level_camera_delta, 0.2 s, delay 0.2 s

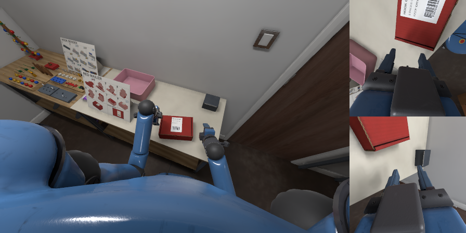R 184 644 318, 6 63 78, 4 -78 63, 50. L -110 638 391, 8 94 32, -6 32 -94, 64. Base. Camera 809, 0 84 54, 100 0 0

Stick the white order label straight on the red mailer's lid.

done
